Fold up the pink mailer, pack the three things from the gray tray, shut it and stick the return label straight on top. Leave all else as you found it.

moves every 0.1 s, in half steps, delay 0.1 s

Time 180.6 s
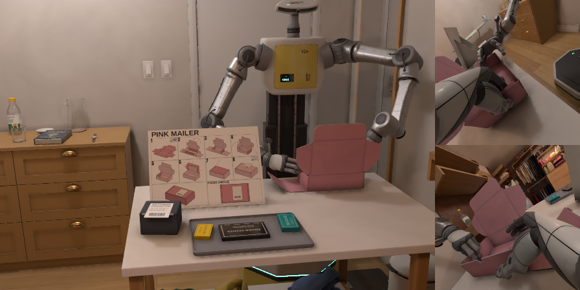C514 R589641707597523492497479402084t510501634i525601635m506601636r489601631e490616804 L641647704501600501600499495003t518452632i525431634m507433635r489455562e705537748

L499500503t501477489r500499499
Lt501477488
Lt501477488
Lt501477488
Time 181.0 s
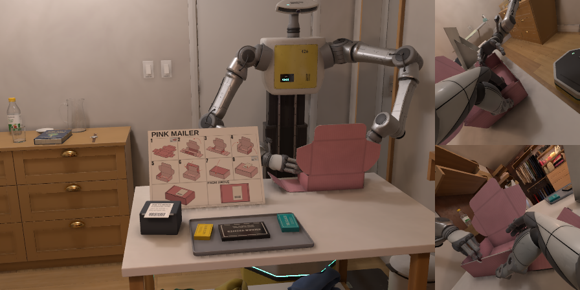C514 R589641707597523492497479402084t510501634i525601635m506601636r489601631e490616804 L641647704501600501600500495003t518452633i525431634m507434635r489453560e705537748

Lt500477489
Lt500479490i499510497m499512495
L501504502t499482492i500508498m499510496
L501508502t499484493i500507498m499509496
L499512503t498486494i500506498m499508497
L499514503t498487494i499505498
L499518503t498488495i499504499m499507498
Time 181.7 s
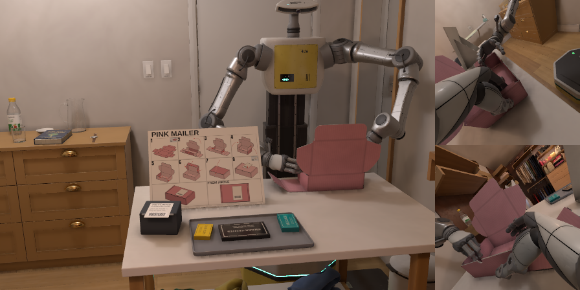C514 R589641707597523492497479402084t510501634i525601635m506601636r489601631e490616804 L641648704500600501600500495004t518452633i525431634m507434634r489453560e705538748

L501524502t498488495m500506498
L501526502t501487495
Rr500501500 L501530502t501486495
L502536503t501486495i500503499
